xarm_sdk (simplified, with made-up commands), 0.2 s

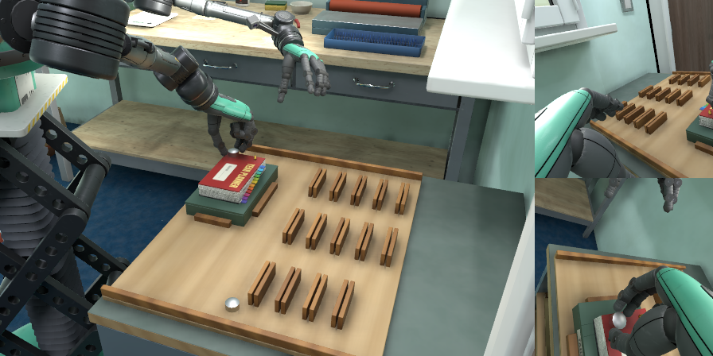R 425 -31 87, 3 0 -100, 88 47 3, 21, tips 15 29 124, 24 64 125, 7 66 125, -10 42 59, -23 42 53. L 573 128 137, -14 -61 -78, -55 71 -45, 96, tips 15 12 123, 21 -106 124, 4 -106 125, -13 -107 122, -28 -104 102. Base. Camera 446 -974 580, 5 86 -52, 100 -6 0
right.set_servo_cartesian([424.6, -31.0, 87.0, 178.5, 0.5, 118.3])
right.set_gripper_position(185)
right.move_thumb(15.3, 29.1, 123.6)
right.move_index(24.0, 64.3, 124.7)
right.move_middle(6.6, 65.7, 124.9)
right.move_ring(-10.4, 42.2, 58.5)
right.move_little(-22.6, 42.0, 52.7)
left.set_servo_cartesian([573.2, 128.4, 136.7, -150.0, -25.6, -156.3])
left.set_gripper_position(850)
left.move_thumb(15.1, 12.0, 123.1)
left.move_index(21.1, -105.7, 124.2)
left.move_middle(4.0, -106.2, 125.3)
left.move_ring(-12.5, -106.9, 121.6)
left.move_little(-28.1, -104.4, 102.2)
base.move(0.0, 0.0, 0.0)

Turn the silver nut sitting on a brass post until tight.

right.set_servo_cartesian([424.9, -32.0, 87.6, 178.2, -0.1, 139.3])
right.set_gripper_position(202)
right.move_thumb(15.4, 27.5, 123.6)
right.move_index(24.0, 64.9, 124.7)
right.move_middle(6.6, 66.2, 124.7)
right.move_ring(-10.4, 42.3, 59.9)
right.move_little(-21.4, 39.1, 55.2)
left.set_servo_cartesian([573.2, 128.6, 136.7, -150.0, -25.6, -156.3])
